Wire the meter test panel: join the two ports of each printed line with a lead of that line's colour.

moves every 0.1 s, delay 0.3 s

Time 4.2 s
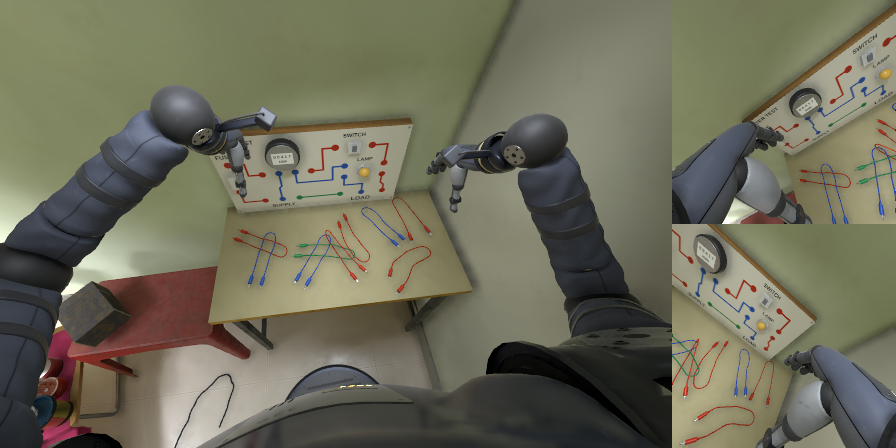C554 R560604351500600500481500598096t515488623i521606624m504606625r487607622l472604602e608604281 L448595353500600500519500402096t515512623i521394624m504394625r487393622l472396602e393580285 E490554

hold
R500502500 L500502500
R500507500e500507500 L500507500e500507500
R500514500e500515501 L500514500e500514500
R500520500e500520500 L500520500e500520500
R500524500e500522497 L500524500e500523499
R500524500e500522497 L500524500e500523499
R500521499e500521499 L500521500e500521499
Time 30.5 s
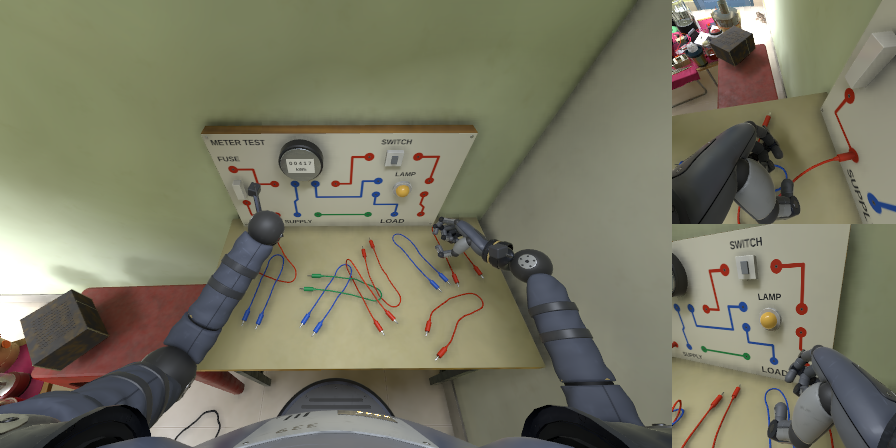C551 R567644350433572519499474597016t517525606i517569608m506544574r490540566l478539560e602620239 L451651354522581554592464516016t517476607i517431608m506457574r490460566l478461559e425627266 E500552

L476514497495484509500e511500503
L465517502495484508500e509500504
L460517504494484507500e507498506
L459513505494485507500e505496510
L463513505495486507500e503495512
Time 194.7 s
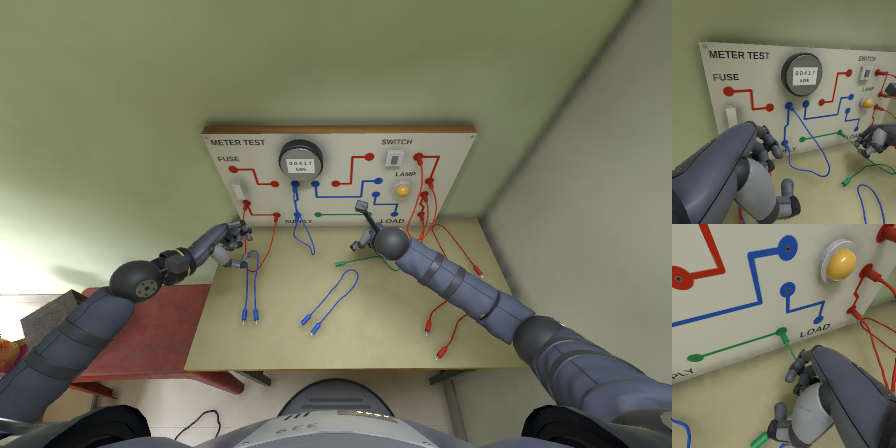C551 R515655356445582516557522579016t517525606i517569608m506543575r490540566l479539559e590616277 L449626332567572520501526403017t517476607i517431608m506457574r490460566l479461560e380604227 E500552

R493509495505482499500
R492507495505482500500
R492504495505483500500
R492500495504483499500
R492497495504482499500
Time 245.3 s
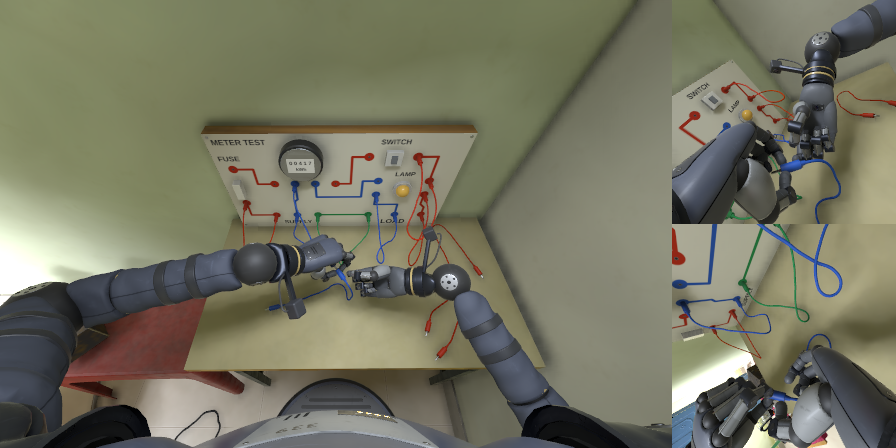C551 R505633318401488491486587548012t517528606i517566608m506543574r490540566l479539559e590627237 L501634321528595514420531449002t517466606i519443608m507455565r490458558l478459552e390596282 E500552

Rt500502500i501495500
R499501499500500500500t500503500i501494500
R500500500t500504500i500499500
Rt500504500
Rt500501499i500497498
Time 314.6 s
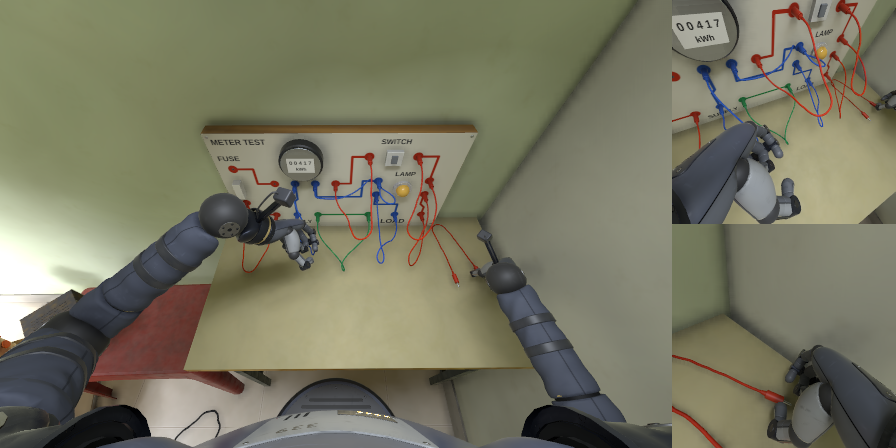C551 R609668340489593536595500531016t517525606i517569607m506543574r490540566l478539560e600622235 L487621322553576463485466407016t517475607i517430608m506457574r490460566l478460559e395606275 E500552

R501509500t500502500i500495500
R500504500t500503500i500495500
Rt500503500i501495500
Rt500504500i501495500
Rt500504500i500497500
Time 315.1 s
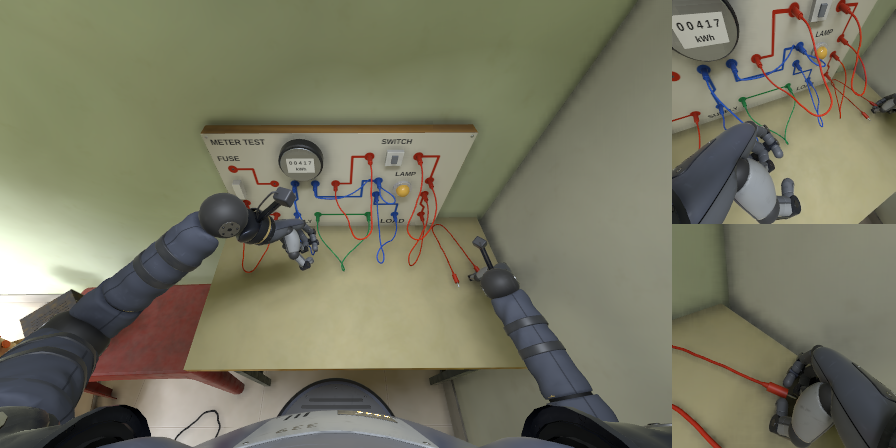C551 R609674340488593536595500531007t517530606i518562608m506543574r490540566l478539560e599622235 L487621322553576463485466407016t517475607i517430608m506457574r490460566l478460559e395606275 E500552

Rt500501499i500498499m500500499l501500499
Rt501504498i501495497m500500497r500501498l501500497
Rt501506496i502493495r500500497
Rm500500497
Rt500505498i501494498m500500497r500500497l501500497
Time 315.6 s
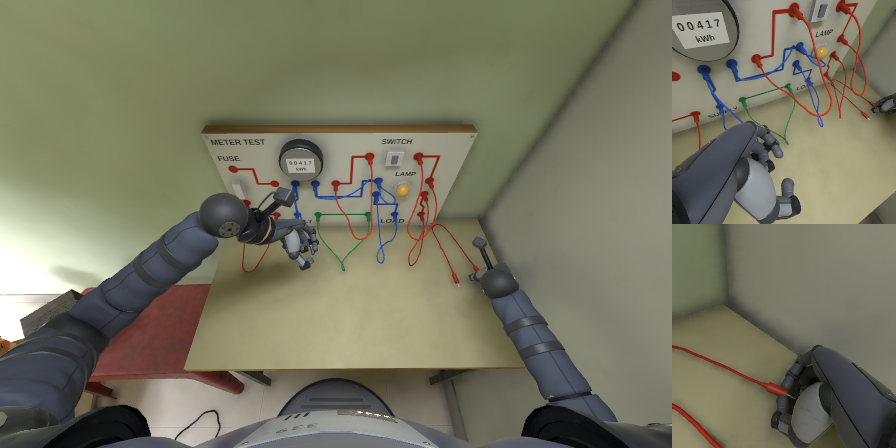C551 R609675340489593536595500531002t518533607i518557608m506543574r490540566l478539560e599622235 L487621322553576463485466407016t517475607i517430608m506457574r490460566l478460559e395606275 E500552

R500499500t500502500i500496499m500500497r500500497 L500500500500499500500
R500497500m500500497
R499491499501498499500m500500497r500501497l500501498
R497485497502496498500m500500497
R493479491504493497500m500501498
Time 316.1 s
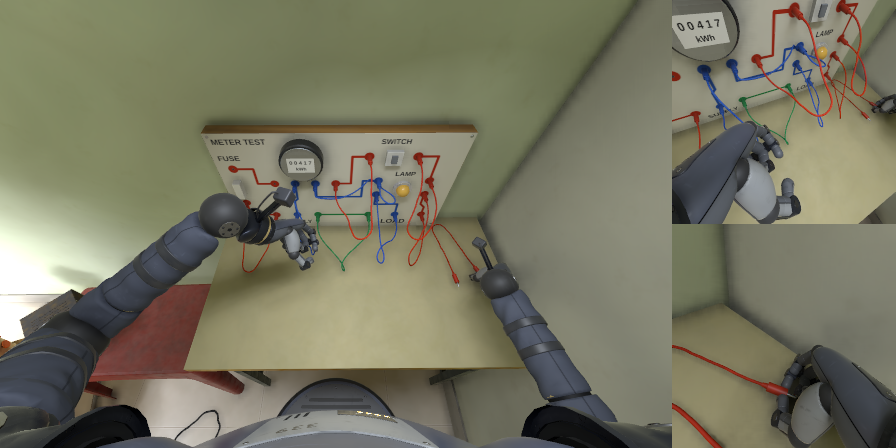C551 R609675340489593536595500531001t518534606i519557608m506543569r490540561l479539555e599622235 L487621322553576463485466407016t517475607i517430608m506457574r490460566l478460559e395606275 E500552

R489476485505491496500r500501499l500501499
R482480477505490495500
R475486469505491496500t500503498r500501499e503489464
R470490463504492497500t500504498i501494497m500500499r500501499l500500499e499489460
R468492461504493497500m500501498r500501498e493489459
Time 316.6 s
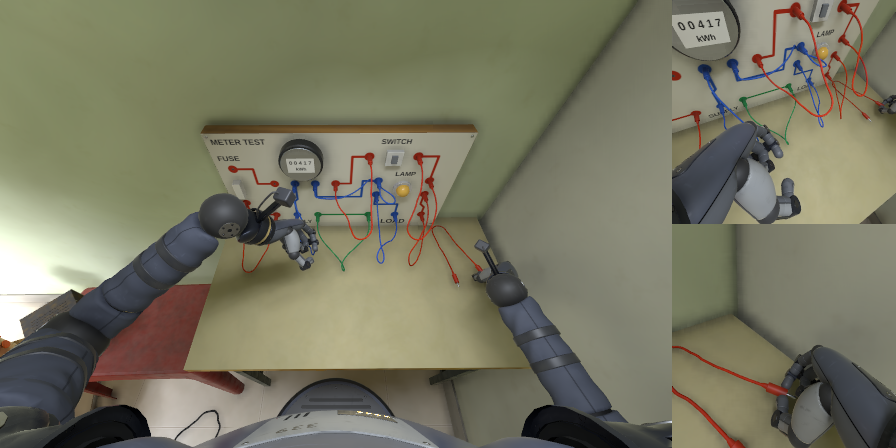C551 R607668337489592539592495538001t518534606i519557608m506544566r490541559l479540553e603619228 L487621322554576463485466407016t517475607i517430608m506457574r490460566l478460559e395606275 E500552

R468493460504493497500t500505497i501493496e489489458
R467493461504493497500t500506497i501493496l500501499e487487459
R465492466504492497500t500507496i501492495m500500499e486489464
R462491474505491496500e485492471
R459489487505490495500
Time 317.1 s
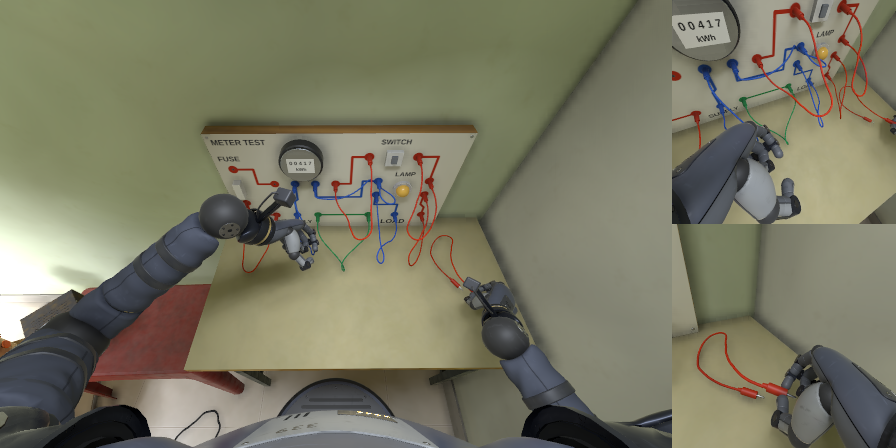C551 R591660317489589545584484552002t518534606i519556608m506545564r490542557l478541552e601614206 L487621322554576463485466407016t517475607i517430608m506457574r490460566l478460559e395607275 E500552

R455487499506488495500t501506497
R453487506507487495500t501505498i501493497r500501499
R452486508507487495500t501502499i501495498e486511506
R451485508507487494500t500502499i501496498e488512509
R451486508507487494500m500500501r500500501e487512510
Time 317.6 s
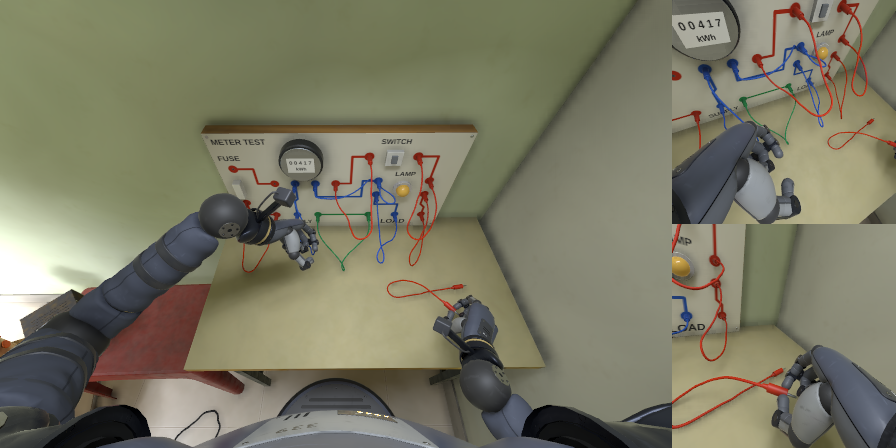C551 R569654306488585551572472564001t517534606i519556608m507545563r490542556l478542551e592611193 L487621322554576463485466407016t517475607i517430608m506457574r490460566l478460559e395606275 E500552

R452487508506487495500t500503498i501495497e486513511
R452486509506486495500t500504498i501494496r499500500e487513513 L501500500
R452485509507486494500t500503498i501494497m500500499e487514515 L502501499
R452485508507487494500t500502499i501495498m500499500e486514517 L505503498
R452486508507487495500i501496498e486513518 L509507496
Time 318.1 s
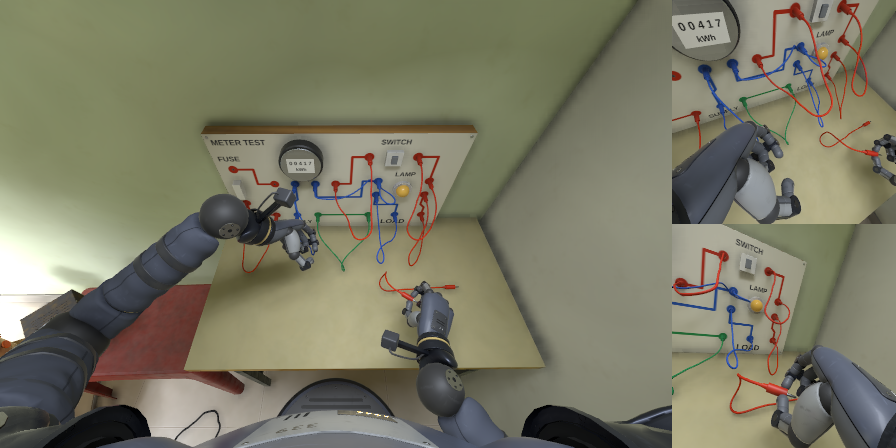C551 R542647310484580558551457574002t518534606i519556608m506545563r490543557l478542551e584619198 L487621322554576463485466407016t517475607i517430608m506457574r490460566l478460559e395607275 E500552

R452486508507487495500t500503499i501495497m500500501r500500501l501499501e485513520 L512510494
R454486508506487495500t500504498i501494496l501500500e486512521 L514512493
R458487507506488495500t501505498i501493496m500501499r500500499e487511521 L514511493
R469491505504491497500t501506497r500500499 L510508495
R481494504503495498500t501505498 L506505497
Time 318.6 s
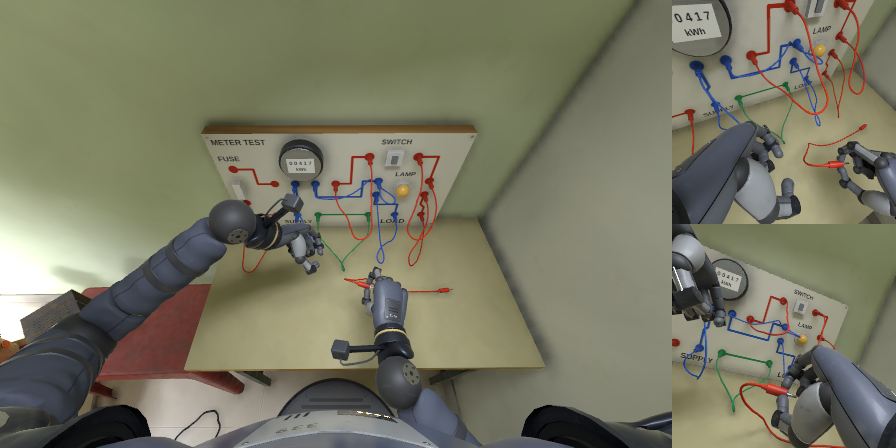C551 R516638315478574563526442577001t518534606i519556608m507544564r489543556l478542551e575626207 L491624320554576463485466407016t517475607i517430608m506457574r490460566l478460559e397609275 E500552

R491497502t500504498i501495497
R498499500500499500500t500502499i501496498
Rm500499501r500500501l500499501
Rm500499502
hold
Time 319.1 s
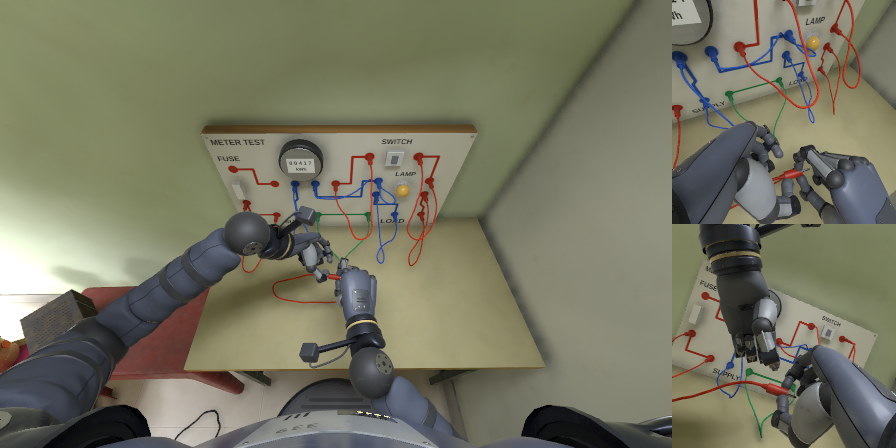C551 R501634318474571565512436575002t518534606i519556608m507545563r490543556l478542551e570630214 L496628318554576463485466407016t517475607i517430608m506457574r490460566l478460559e400611274 E500552

hold
hold
hold
hold
hold
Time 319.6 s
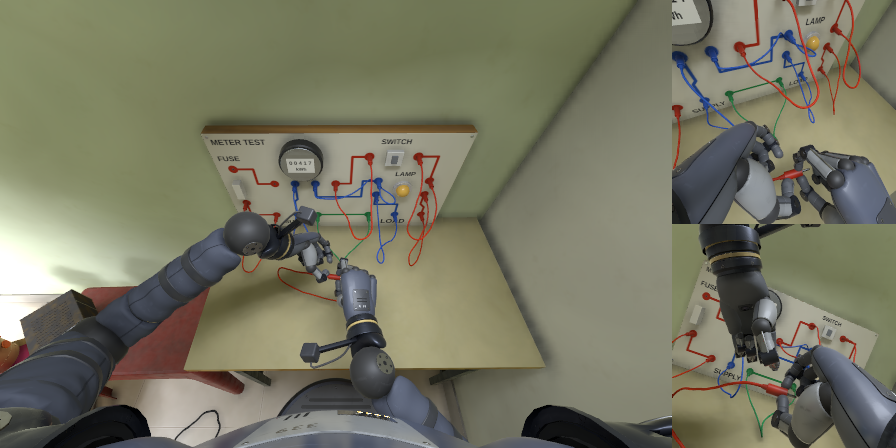C551 R501634318473571565512436576001t518534606i519556608m507544565r490543557l478541552e570630214 L496628318554576463485466407016t517475607i517430608m506457574r490460566l478460559e400611274 E500552

hold
hold
hold
L502506498500500497500t500495500i500505500
L504511496501501494500
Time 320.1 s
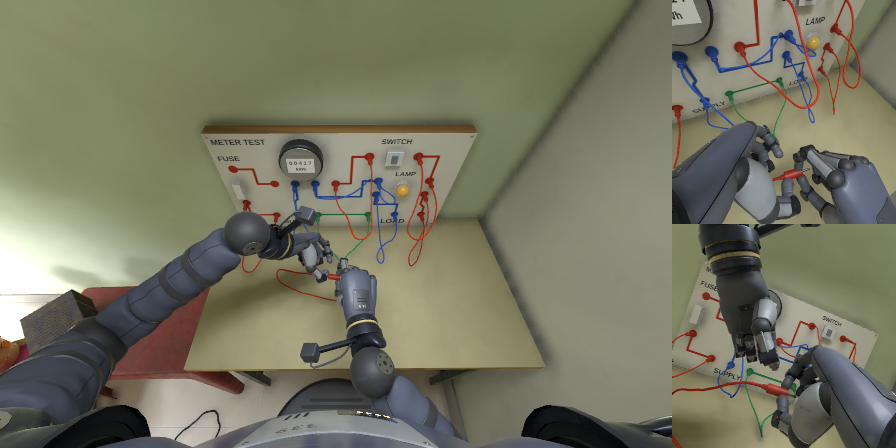C551 R501634318473571565512436576001t518534606i519556608m507544565r490543557l478541552e570630214 L496628318554576463485466407016t517475607i517430608m506457574r490460566l478460559e400611274 E500552

L503513495501501494500i500505500
L502513495500500495500i500505500
L501511496i501505500
L501509497500500499500t500499500i501506500
Lt500497500i501506500
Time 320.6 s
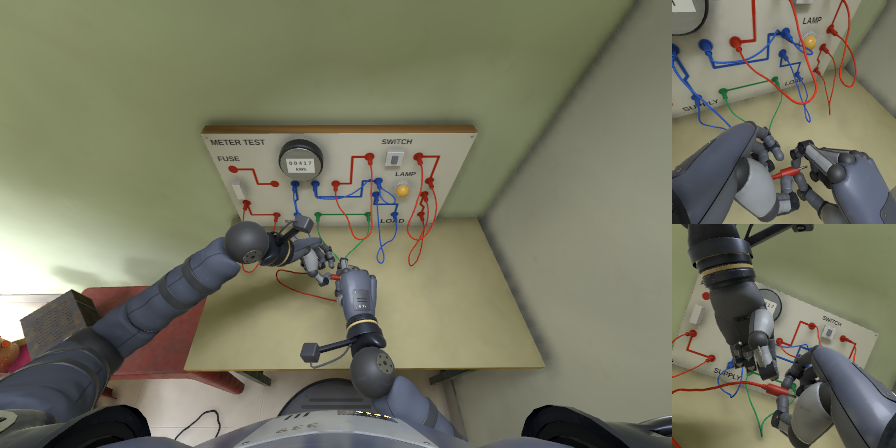C551 R501634318473571565512436576001t518534606i519556608m507544565r490543557l478541552e570630214 L497631317558573464482468407010t517471607i517435608m506457574r490460566l478460559e399613269 E500552

Lt500496500i500506500
L500500500i500500499
hold
Lt501498498i501505498
Lt501496497i501508497m500500497r500500497l501500498
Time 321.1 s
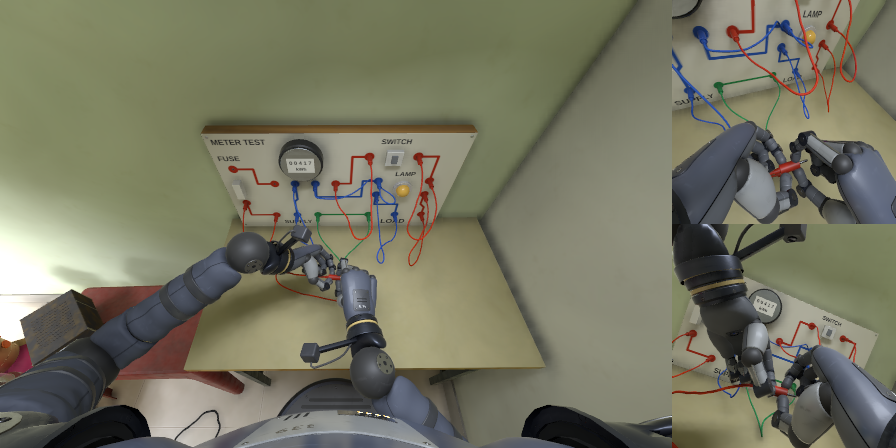C551 R501634318473571565512436576001t517534606i519556608m507544565r490543557l478541552e570630214 L497635315560571463481468407003t517468607i518442609m506457574r490460566l478460559e399614266 E500552

Lt501494496i502510496
Lt501493497i502509496m500500497r500500497l501500497
Lm500500497r500500497
Lt500493497m500500497r500500497l500500498
Rt502503498r500499500 Lm500500497r500500497l500500498
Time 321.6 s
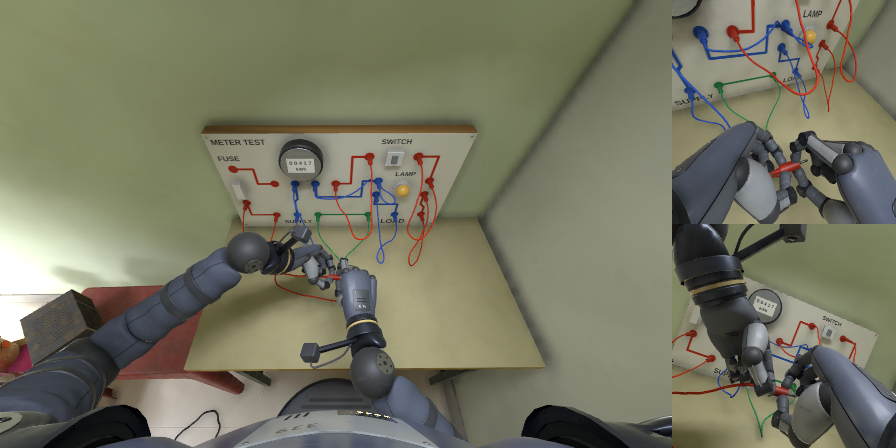C551 R501634318473571565512436576001t517534606i519556608m507544565r490543557l478541552e570630214 L497635315560571463482468407001t518466606i519444608m506457572r490460564l479460558e399614266 E500552

Ri501495497 Li500509495m500500497r500500497l500500498
Rt501503499i501496498r500500499
Rt499501500i500499500r500501500 Li501509495m500500497r500499498l500499498
Rt499499500i500501500
Rt499497500i499503500
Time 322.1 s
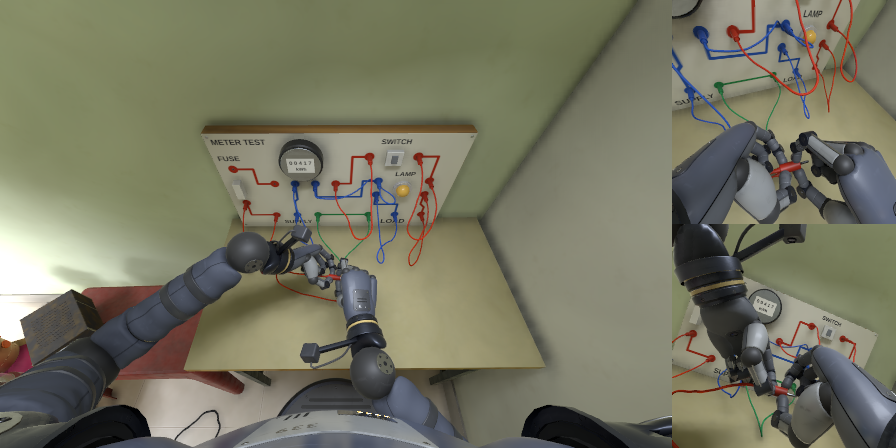C551 R501634317473571565512436576001t518534606i519556608m507544565r490542557l478541552e570630214 L497635316560571463482468407001t518466606i519444608m506457567r491460560l479460554e399614266 E500552

Rt500496501i499504499 Lm500499498r499499498l500499499
Rt500494500i499507500m500500501r500500501l500500501
Rt500490501i499510500m500499505r500500503l501499504
Rt500494501i499508500m500500506r500498505l500499503 Lm500499499r500498499l500499499
Rt500498500m500500506r500499504
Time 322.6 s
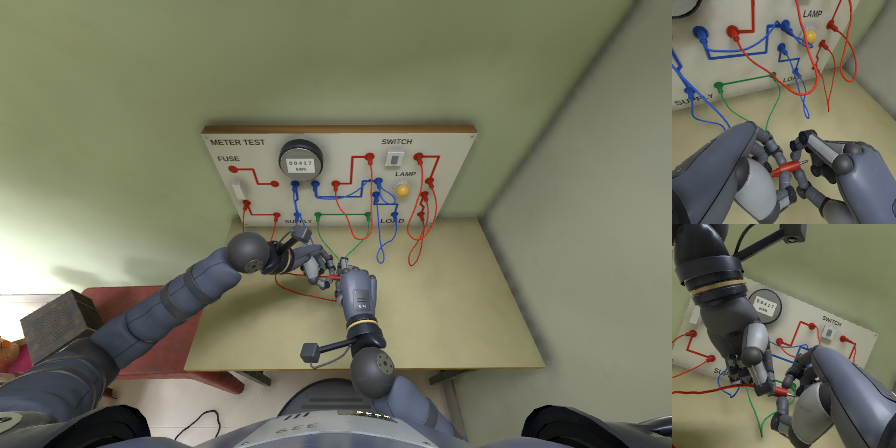C551 R501634318473571565512436576005t517531606i518559608m507544565r490543557l478541552e570630214 L498635315560571463482468407001t518466606i518444608m506456564r490459557l479459552e399614266 E500552

Rm500500505l500500502
Rr500500502e504500504
Rr500500502e513501514
Rr500500502l500500502e520502524
Re522501528
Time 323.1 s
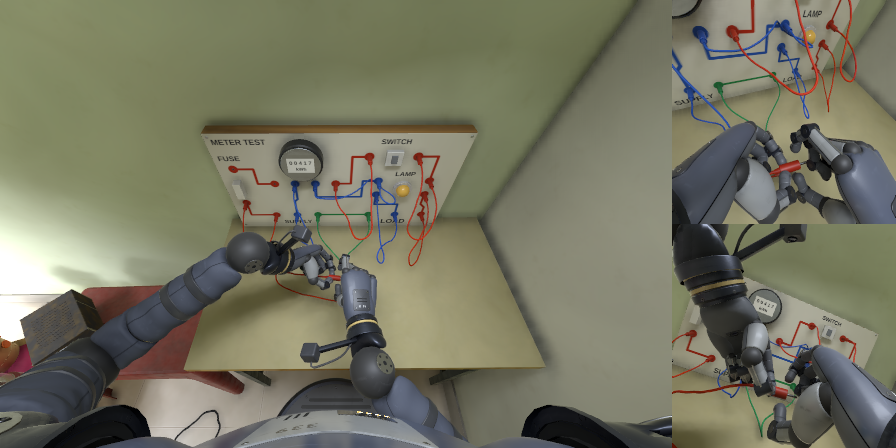C551 R501634318473571565512436576017t517524607i517569608m507544572r490542562l478540556e570630214 L498635315560571463481468407001t517466606i518444608m506455562r490457556l478458551e399614266 E500552

R500500500r500499501e520500527
R501498498r500499501l501500501e514499517
R503495495
R506491491r500499501
R510487489499501500500l500499501
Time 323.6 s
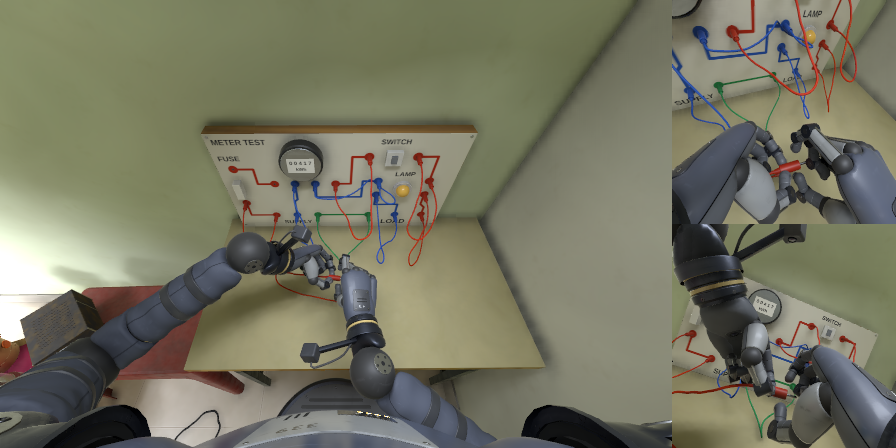C551 R501634318473571565512436576017t517524607i517569608m507543574r490541565l478540558e579630226 L497635315560571463482468407001t517466606i518444608m506455562r490457556l478458551e399614266 E500552

R516488492495504500500 L496500501499498499500
R520490498491507500500 L490499503498495498500
R523492504488509500500 L483498506496492497500
R525495507486511500500e489504507 L478496509494489496500
R527496508485512499500 L479493512493486496500
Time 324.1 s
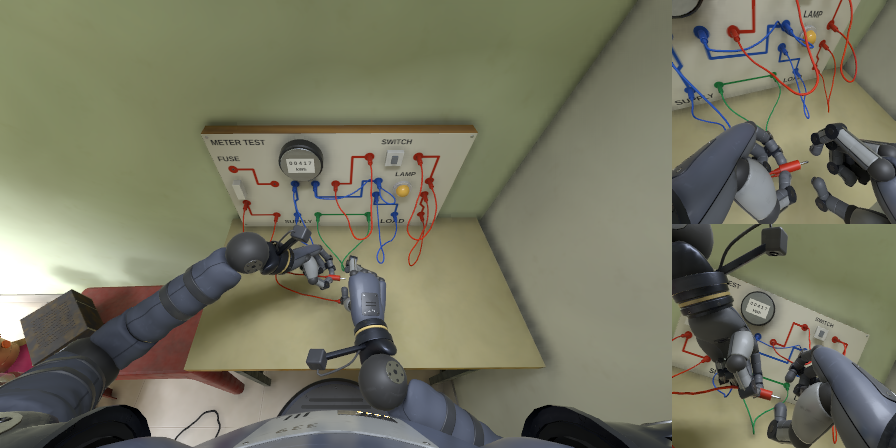C551 R506629314475573563514438577017t517524607i517569608m507543574r490540566l478539560e583629224 L497635316561571464482467407001t517466606i518444608m506455562r490457556l478458551e398614266 E500552

R527496509485512499500 L485490512492484496500
R527496509485512499500 L488490512492484495500
R527495509485512500500e484506526 L489491512491484495500
R527495508485512500500e486505532 L487494511491484495500
R527496509484512499500e483504531 L487496511492484495500
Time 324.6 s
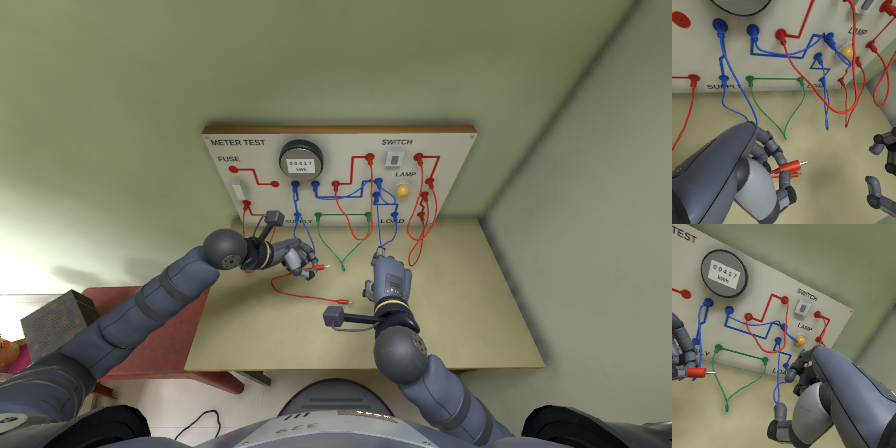C551 R519627316485586548529457586017t517524607i517569608m507543574r490540566l478539560e576631227 L488633320571564470498459409001t517466606i518444608m506455562r490457556l478458551e393612261 E500552

R527497509485511500500e482502529 L486497510492484495500
R527496509487511502500 L485497509491484495500
R527498508490511506500 L485497509491484495500
R526500508493510511500 L486497510492484496500
R526501507496510514500e500500501 L485498510492484496500
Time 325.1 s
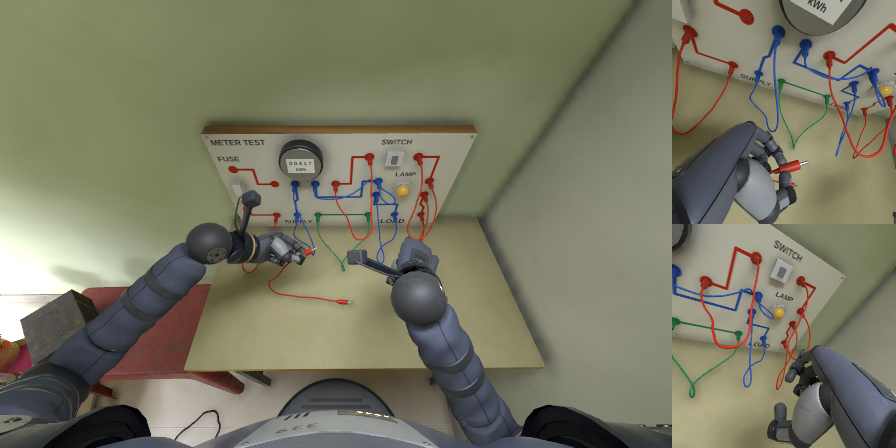C551 R535625320493597522549484586017t517524607i517569608m507543574r490540566l478539560e567634242 L481628327585551486522443421001t517466606i518444608m506455562r490457556l478458551e392613257 E500552

R527502507498510515500e513498501 L483498510492483495500
R527502508499510516500e523497500 L480499511492483495500e497498496
R526502508499510516500e526496500 L479499513491484495500
R526502508499510516500e521496499 L480499515491484495500
R526502508499510516500e510498498 L481499518492484495500
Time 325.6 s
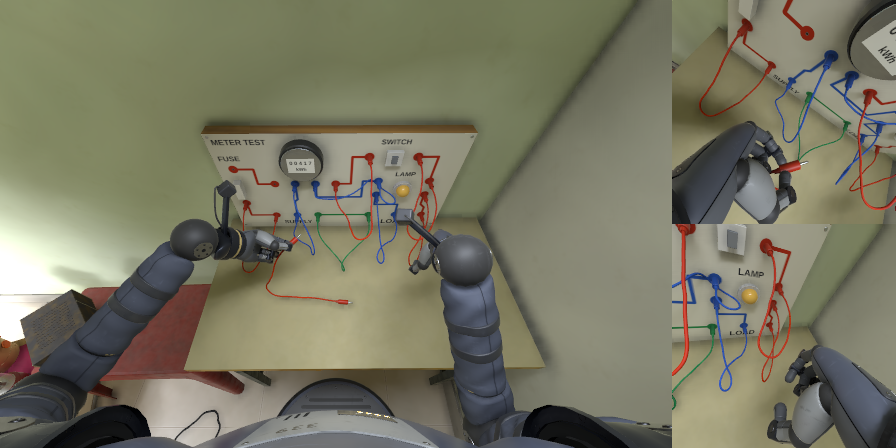C551 R547625324478597512564505577017t517524607i517569608m507543574r490540566l478539560e566633247 L474626333590543504536430438001t517466606i518444608m506455562r490457556l478458551e392614254 E500552

R526502507499510516500e510498498 L484499524492484495500
R525503507498510516500e511498499 L488499530492484495500
R525503507498509516500e504499501 L491498534492484496500
R523502507499508515500e497500502 L493498536492484496500t500493496
R517502505499507511500e500500502 L494499535492484495500
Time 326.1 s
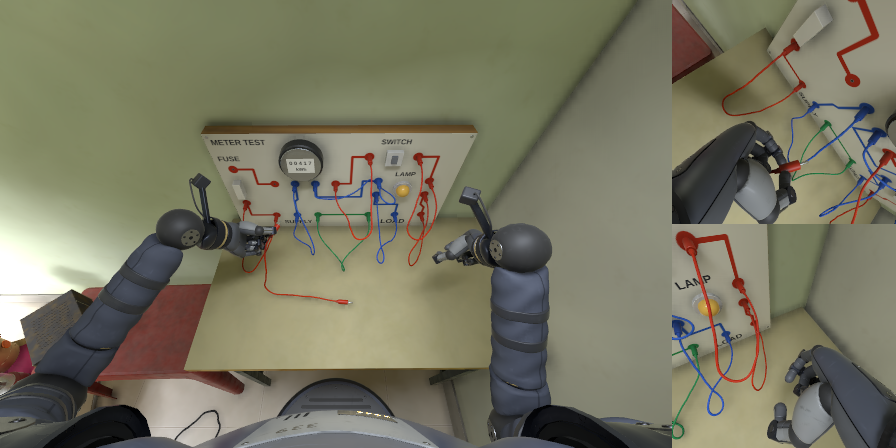C551 R562626329450585517572531562017t517524607i517569608m507543574r490540566l478539560e576632246 L462626344589536528544417466001t517466606i519444608m506455562r490457556l478458551e392614255 E500552

R511501503499505507500e505499500 L495499533492485495500
R505500502500502503500e505499499 L497499531492486496500
L498499529493487497500
L499499522495489497500
R500500499 L499500513497493498500
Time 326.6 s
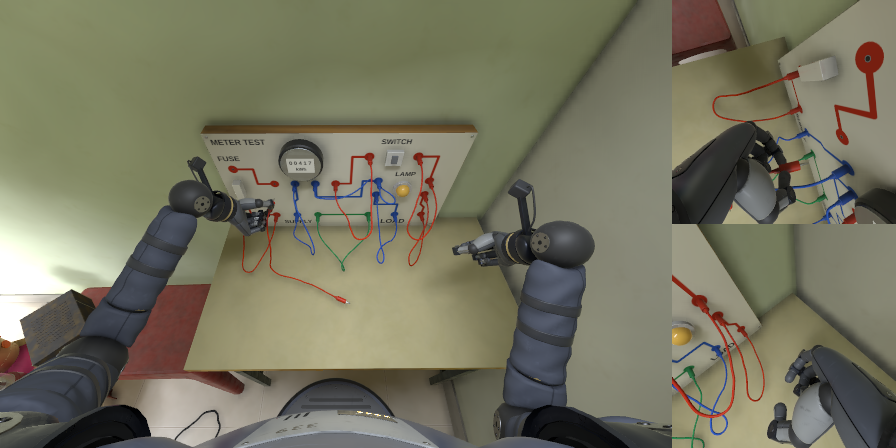C551 R572626332434571522571550551017t517524607i517569608m507543574r490540566l478539560e577631247 L457625363581534548542410492001t517466606i518444608m506455562r490457556l478458551e401615269 E500552

L499500506
L500499501500499500500
hold
hold
hold
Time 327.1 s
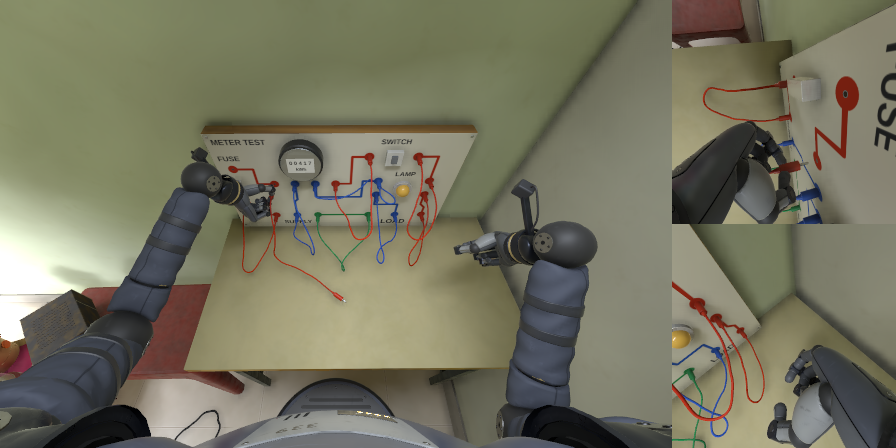C551 R572626332433571523571550550017t517524607i517569608m507543574r490540566l478539560e578631246 L456625374574535557538408506001t517466606i518444608m506455562r490457556l478458551e407614277 E500552

L500500500
hold
L500500502
L500501504499501500500
L500501506
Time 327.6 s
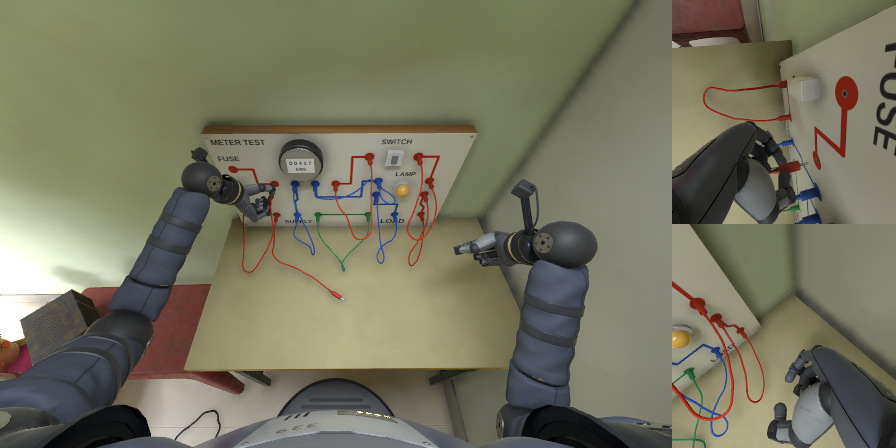C551 R572626332433571523571550550017t517524607i517569608m507543574r490540566l478539560e578631247 L456625374574535558538408507001t517466606i518444608m506455562r490457556l478458551e407614277 E500552

L500500507
L500500507
L500500507500501500500
L500500506
L500500504
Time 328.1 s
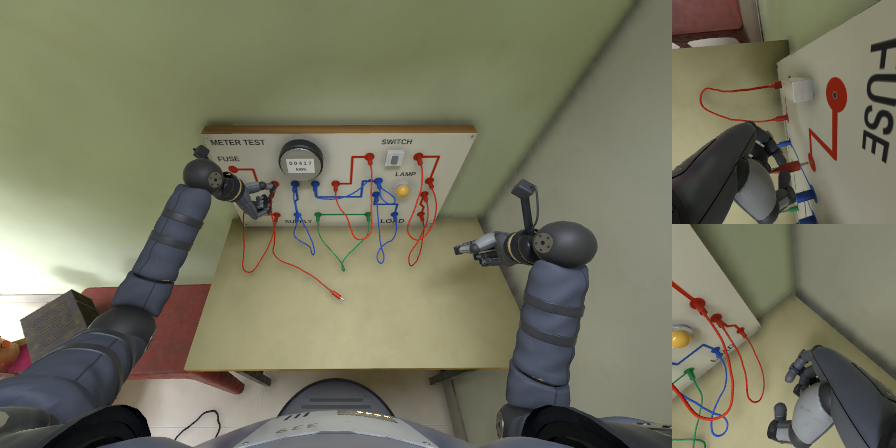C551 R572626332433571523571550550017t517524607i517569608m507543574r490540566l478539560e578631247 L456625376574535557538408507001t517466606i518444608m506455562r490457556l478458551e408613279 E500552

L500500503
L500500503
hold
hold
L500499502t503491496i502511494m500500501l500501500
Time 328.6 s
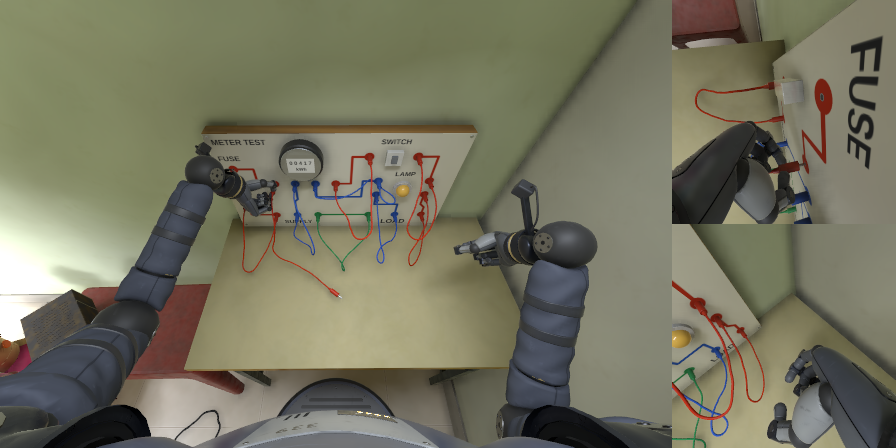C551 R572626333433571523571550551017t517524607i517569608m507543574r490540566l478539560e578631247 L456625379575535556538408507001t516465606i518444608m506455562r490457556l478458551e409612281 E500552

Lt503486492i503516490r500500501
L500499504t504483491i504518489
L500499506
L501499506i504518488r500500499
L500499506t504483490m500500499
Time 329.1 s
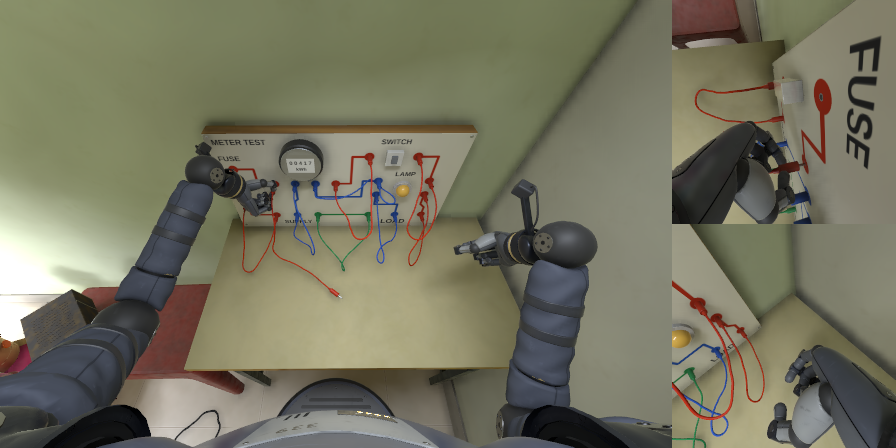C551 R572626333433571523571550551017t517524607i517569608m507543574r490540566l478539560e578631247 L456625379575535556538408507001t516465606i519444608m506455563r490457556l478458551e409612281 E500552

L500498507
L500498509
L500499509
L500499509
L500499507
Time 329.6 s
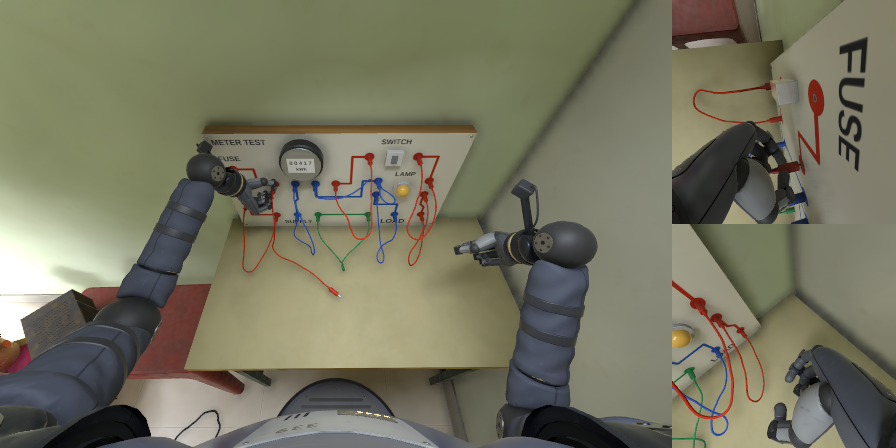C551 R572626333433571523571550551017t517524607i517569608m507543574r490540566l478539560e578631247 L456625380575536556538408507001t516465606i519444608m506455563r490457556l478459551e410612283 E500552

hold
hold
hold
L500499502
L500500499
